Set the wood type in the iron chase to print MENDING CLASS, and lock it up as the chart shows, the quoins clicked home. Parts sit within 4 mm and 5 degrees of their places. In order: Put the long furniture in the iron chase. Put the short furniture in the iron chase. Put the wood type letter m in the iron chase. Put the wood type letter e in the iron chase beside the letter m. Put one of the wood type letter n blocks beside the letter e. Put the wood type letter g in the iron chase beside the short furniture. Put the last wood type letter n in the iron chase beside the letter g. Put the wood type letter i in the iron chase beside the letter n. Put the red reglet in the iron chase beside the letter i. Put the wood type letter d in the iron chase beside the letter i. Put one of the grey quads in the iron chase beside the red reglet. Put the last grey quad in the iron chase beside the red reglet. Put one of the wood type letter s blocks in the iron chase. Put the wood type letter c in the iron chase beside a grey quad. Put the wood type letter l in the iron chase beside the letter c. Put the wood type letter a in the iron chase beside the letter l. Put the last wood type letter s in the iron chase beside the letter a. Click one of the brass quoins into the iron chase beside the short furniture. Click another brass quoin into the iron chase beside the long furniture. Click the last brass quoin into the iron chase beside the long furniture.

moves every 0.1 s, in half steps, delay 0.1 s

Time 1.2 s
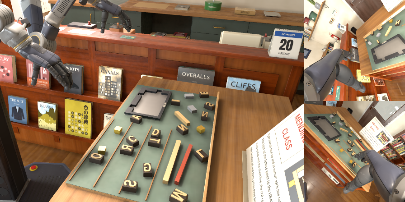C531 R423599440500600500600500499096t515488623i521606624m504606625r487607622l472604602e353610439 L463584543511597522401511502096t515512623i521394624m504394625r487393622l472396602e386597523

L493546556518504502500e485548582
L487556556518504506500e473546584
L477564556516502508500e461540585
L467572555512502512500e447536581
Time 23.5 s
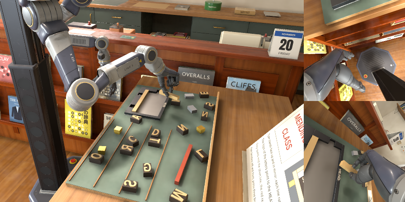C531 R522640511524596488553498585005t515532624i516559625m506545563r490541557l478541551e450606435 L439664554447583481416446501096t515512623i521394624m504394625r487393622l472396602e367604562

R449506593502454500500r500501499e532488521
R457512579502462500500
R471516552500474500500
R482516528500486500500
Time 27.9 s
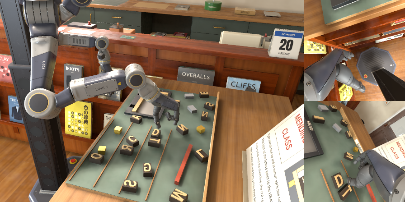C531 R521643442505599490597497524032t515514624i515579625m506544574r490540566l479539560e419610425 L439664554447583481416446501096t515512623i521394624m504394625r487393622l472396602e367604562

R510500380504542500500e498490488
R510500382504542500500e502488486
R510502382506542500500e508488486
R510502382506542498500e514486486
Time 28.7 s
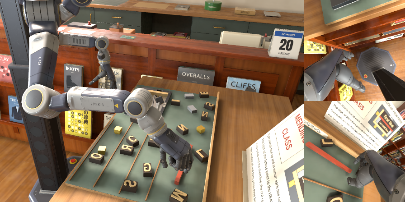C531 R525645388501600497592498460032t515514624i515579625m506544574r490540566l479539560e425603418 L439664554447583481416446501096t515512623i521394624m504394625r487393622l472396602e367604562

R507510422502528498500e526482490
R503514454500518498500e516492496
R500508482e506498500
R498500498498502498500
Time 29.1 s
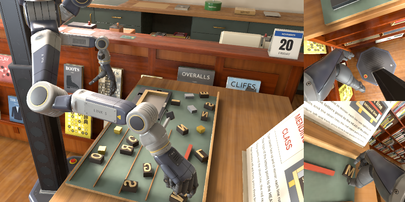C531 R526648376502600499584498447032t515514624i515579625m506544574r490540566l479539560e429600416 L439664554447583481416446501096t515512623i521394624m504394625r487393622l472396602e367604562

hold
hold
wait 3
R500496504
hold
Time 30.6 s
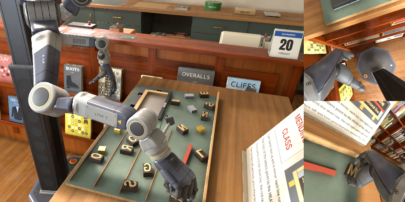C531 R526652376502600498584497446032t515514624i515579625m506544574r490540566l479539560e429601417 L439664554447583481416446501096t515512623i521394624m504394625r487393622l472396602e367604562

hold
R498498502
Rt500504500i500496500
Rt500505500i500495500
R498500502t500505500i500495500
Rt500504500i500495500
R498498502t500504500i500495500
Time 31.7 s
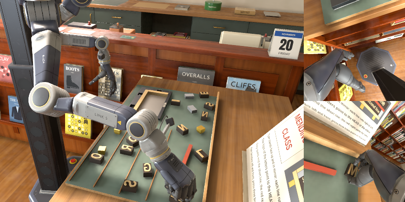C531 R526652376502600498584497446024t515519624i515573625m506544573r490540565l479539559e429602417 L439664554447583481416446501096t515512623i521394624m504394625r487393622l472396602e367604562

R498488502m500500497r500500497l501500497
R498478502t501512498i501489498m500500497r500500497l501501497
R498468502m500500497
R498462504m500500497r500500497l500500498
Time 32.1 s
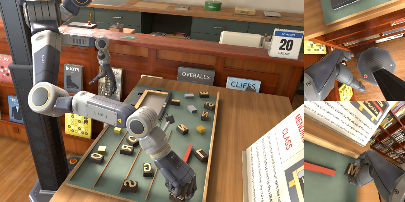C531 R526649376502600498584497446023t515520624i515572625m507544569r490540562l479540555e429601417 L439664554447583481416446501096t515512623i521394624m504394625r487393622l472396602e367604562

R496464516502498500500m500500497r500500497l500500498
R493472536502496500500
R487480570500494500500m500500497r500501497l500501498e476518510
R482486598500492500500e468528520
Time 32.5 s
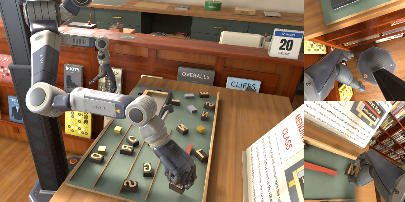C531 R525643384502600499586497449023t515520624i515572625m507544566r491540559l479540553e426603417 L439664554447583481416446501096t515512623i521394624m504394625r487393622l472396602e367604562

R478488612500492500500e470534528
R478490618500492500500m500501498r499501499l500501499e477534534
R478492618500490502500e481532536
R478494618500490502500e487530536
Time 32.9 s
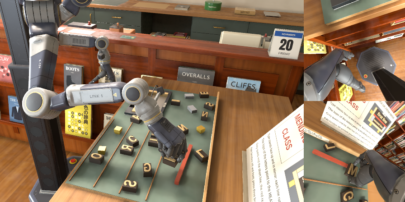C531 R521640409503600498589497454023t515520624i515572625m507545563r490542557l479541551e420610425 L439664554447583481416446501096t515512623i521394624m504394625r487393622l472396602e367604562

R478496618500490500500r500501499l500501499e489530538
R478496618500490500500e493528538
R478498618502490502500e497524538
R478500618502490502500e499520538
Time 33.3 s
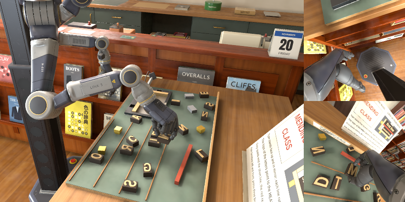C531 R516640435503600499592497461023t515520624i515572625m507545563r490542556l478542551e418617434 L439664554447583481416446501096t515512623i521394624m504394625r487393622l472396602e367604562

R478502618500490500500e501518538
R478502618500492500500
R480502616500492500500
R480504616500490500500e514512530
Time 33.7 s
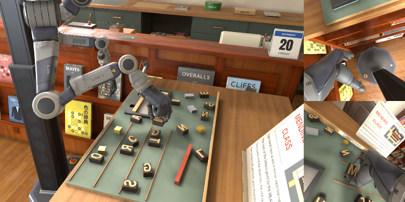C531 R512641461503600499594497467023t515520624i515572625m507545563r490542556l478542550e418621443 L439664554447583481416446501096t515512623i521394624m504394625r487393622l472396602e367604562

R478508612500490502500e516508526
R480510604500492502500e520506524
R485514578502494500500e512504518
R491516548502496500500
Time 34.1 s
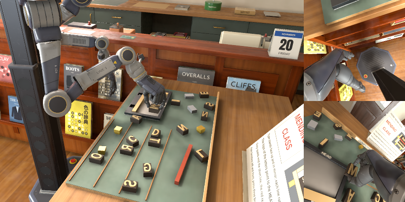C531 R508643483503600499596497473023t515520624i515572625m507545563r490542556l478542550e422622448 L439664554447583481416446501096t515512623i521394624m504394625r487393622l472396602e367604562

R494512522
hold
hold
hold
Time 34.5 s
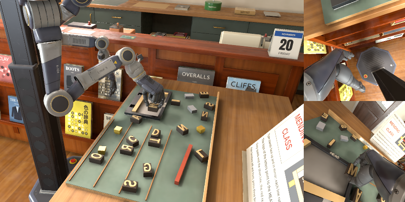C531 R508645486502600500596498474023t515520624i515572625m507545563r490542556l478542550e422622449 L439664554447583481416446501096t515512623i521394624m504394625r487393622l472396602e367604562

R498498500
hold
R498498500
R498498498
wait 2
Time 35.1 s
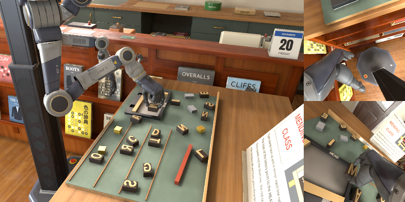C531 R508645485502600500596498474023t515520624i515572625m507545563r490542556l478542550e422622449 L439664554447583481416446501096t515512623i521394624m504394625r487393622l472396602e367604562

hold
R498512504492500500500
R498522504486498502500
R498526504490498500500
R500522502
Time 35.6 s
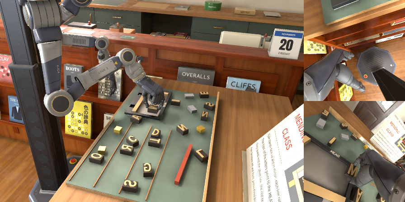C531 R507648486501600493597497475023t515520624i515572625m507545563r490542556l478542550e422623449 L439664554447583481416446501096t515512623i521394624m504394625r487393622l472396602e367604562

R500516496
R502508492
hold
hold
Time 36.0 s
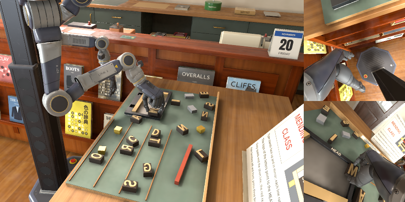C531 R508651485502600493597496475023t516520624i515572625m507545563r490542556l478542550e420623450 L439664554447583481416446501096t515512623i521394624m504394625r487393622l472396602e367604562

hold
R498500498t500506499i501494499
Rt500501500i500500501
R498500500t500498500i500502500
R498498500t500497500i500503500
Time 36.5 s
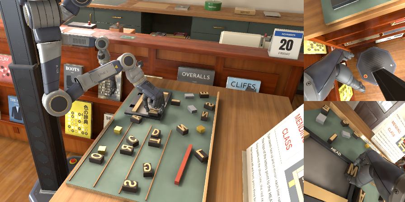C531 R508651485502600493597496475025t516520624i515574626m507545563r490542556l478542550e420623450 L439664554447583481416446501096t515512623i521394624m504394625r487393622l472396602e367604562

R498484500t500496500i500503499
R500470502t500496500i500503500
R512468510502498500500i500503500m500499504r500500503l500498503
R528472524504496500500t499498500m500498507r500499504l500499503
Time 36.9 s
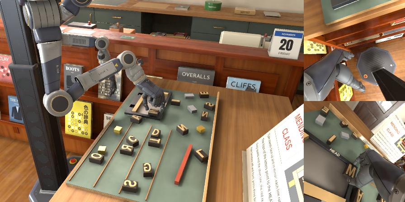C531 R508647485502600493597496475031t516516624i515577625m507545563r490542556l478542551e424622448 L439664554447583481416446501096t515512623i521394624m504394625r487393622l472396602e367604562

R557480543508492500500m500498508r500497504l501498506e586472481
R581486561512486498500i500501500m500500506r500499505l501499503e602464486
R593490569514484498500m500501504l501498503e600460500
R597492572516484498500m500501503r500500504l500499503e594456513
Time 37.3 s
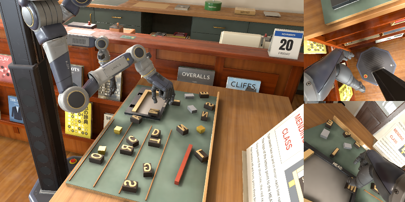C531 R523643495503600500598497483032t515514624i515579625m507543572r490540562l479540556e445614446 L439664554447583481416446501096t515512623i521394624m504394625r487393622l472396602e367604562

R599494572516484496500r500500502e584454523
R597498572516484496500r500500502e576454531
R597502572518484498500r500500502l500500501
R599504570518484498500
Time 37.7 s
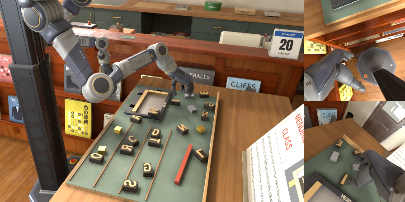C531 R545643512503599512600498494032t515514624i515579625m507544574r490541565l478539559e464604453 L439664554447583481416446501096t515512623i521394624m504394625r487393622l472396602e366603562

R595506567516484498500
R587510561514486498500
R567516545510490498500
R542522525506494498500
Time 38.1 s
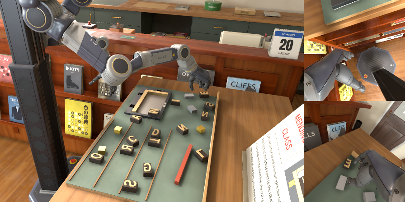C531 R565645527500597523600498506032t515514624i515579625m507544574r490540566l478539559e476593468 L439664554447583481416446501096t515512623i521394624m504394625r487393622l472396602e366603562

R518516510
R504506498502500498500
hold
R498502494500500498500
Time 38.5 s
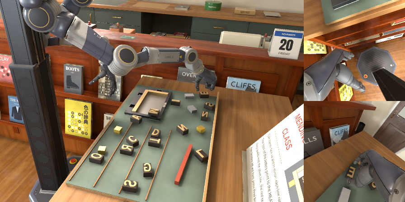C531 R569647530500597525600498507032t515514624i515579625m507544574r490540566l478539559e477591472 L439664554447583481416446501096t515512623i521394624m504394625r487393622l472396602e366603562

R498500498
R498500500
R498510500
R498522498500498500500
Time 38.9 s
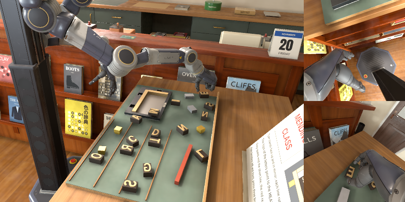C531 R569648529501597525600497507032t515514624i515579625m507544574r490540566l478539559e476591472 L439664554447583481416446501096t515512623i521394624m504394625r487393622l472396602e366603562

R498524498
R498518498
R498510500
hold
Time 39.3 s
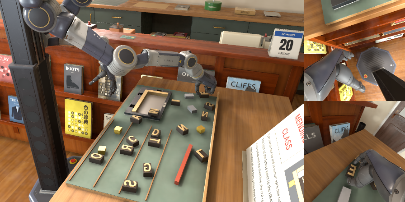C531 R569653529500597525600497508032t515514624i515579625m507544574r490540566l478539559e476592474 L439664554447583481416446501096t515512623i521394624m504394625r487393622l472396602e366603562

hold
hold
Rt500505500i500495500
hold
Rt500505500i500495500
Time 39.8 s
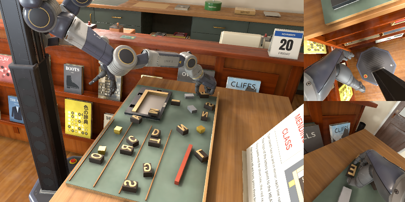C531 R569653529500597525600497508028t515517624i515576625m507544574r490540566l478539559e476592474 L439664554447583481416446501096t515512623i521394624m504394625r487393622l472396602e366603562

Rt500504500i500495500
Rt500504500i500495500
Rt500501500i500498500
Rt501505499i501495499m500500499r500500499
Rt501509498i501490498m500500497r500500497l501501498
R498494498t501511498i501489498l501501497
R498484498t500512498i501488498m500500497r500500497
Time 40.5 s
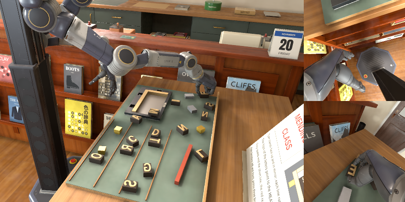C531 R569653529500597525600497508023t515520624i515572625m507544572r490540564l479539558e476592473 L439664554447583481416446501096t515512623i521394624m504394625r487393622l472396602e366603562

R498474500m500500497r500500497l501500498
R498464500m500500497r500500497l500500498
R492462496t501512498m500500497r500500497l500500498
R480466488500502500500e493508464
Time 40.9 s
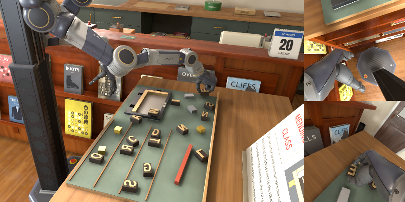C531 R569647529501597525600497508023t515520624i515572625m507544569r490540561l479540555e476592470 L439664554447583481416446501096t515512623i521394624m504394625r487393622l472396602e366603562

R458474475500506500500m500500497r500500497l500501498e481526444
R429482457500512500500e457548429
R409486445500516500500e437560427
R401490440502516500500m500500497r500501498l500501498e425562437
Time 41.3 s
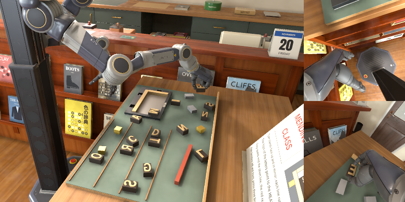C531 R558642522503597525600497502023t515520624i515572625m507544565r490540558l479540553e467601456 L439664554447582481416446501096t515512623i521394624m504394625r487393622l472396602e366604562

R399494438500516502500e415560449
R399498440500516502500e409556463
R399502440500516502500m500501499r499501499
R399504440498516502500
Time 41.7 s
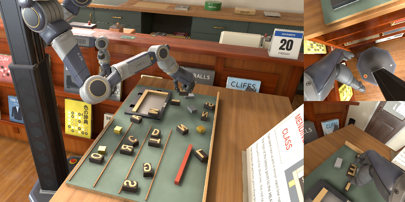C531 R536640509507596525599496489023t515520624i515572625m507544563r491541557l478541551e446614447 L439664554447582481416446501096t515512623i521394624m504394625r487393622l472396602e366603562

R401506440498514502500
R405510443500514502500r500502499
R417514451500514502500e373538570
R441520467498510502500
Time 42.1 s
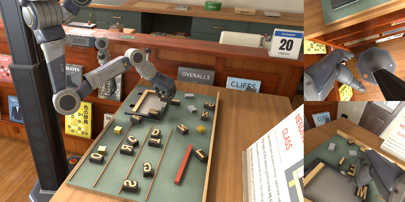C531 R516642496509596525597497477024t515520624i515572625m507545562r490543556l478541551e418625457 L439664554447583481416446501096t515512623i521394624m504394625r487393622l472396602e367604562

R466520483
R484512494
hold
hold
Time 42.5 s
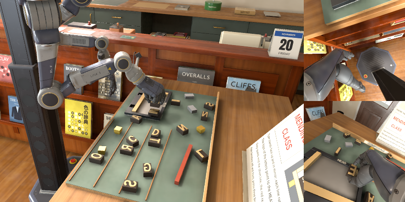C531 R509645492509597524597497474024t515520624i515572625m507545562r490543555l478541551e408626469 L439664554447583481416446501096t515512623i521394624m504394625r487393622l472396602e367604562

hold
hold
R498510502494502502500
R500520504488504502500
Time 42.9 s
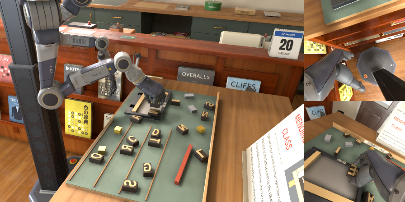C531 R509645492509597523596497474024t515520624i515572625m507545562r490543555l478541551e409626468 L439664554447583481416446501096t515512623i521394624m504394625r487393622l472396602e367604562

R500524504
R500524502
R500516496
R502508492
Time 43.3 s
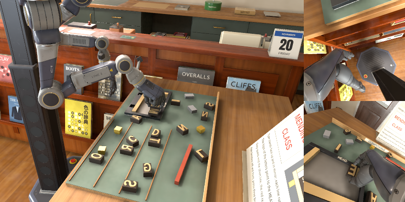C531 R510651492508598519596497473024t515520624i515572625m507545562r490543555l478541551e408626471 L439664554447583481416446501096t515512623i521394624m504394625r487393622l472396602e367604562

hold
hold
hold
hold
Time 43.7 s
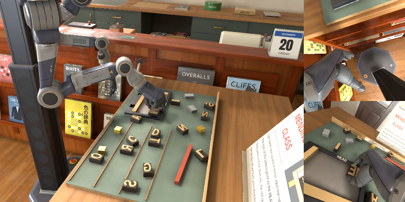C531 R510651492508598519596497473024t515520624i515572625m507545562r490543555l478541551e408626471 L439664554447583481416446501096t515512623i521394624m504394625r487393622l472396602e367604562

Rt501509499i501491498
R498500500t500503500i500497500
Rt500499500i500501500
R498498500t500498500i500502500
R498484500t500497500i500503500
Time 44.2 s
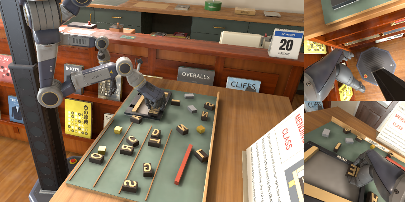C531 R510651492508598519596497472026t515518624i515574626m507545562r490543555l478541551e408626471 L439664554447583481416446501096t515512623i521394624m504394625r487393622l472396602e367604562

R500470498498500500500t500496500i500504500
R506468490498506500500i500505500m500499505r500498504l500500503e541496431
R518474476496516502500t500498500m500499506l500499503e557490421
R537484449492530504500m500501507r500498507l501498506e581480421
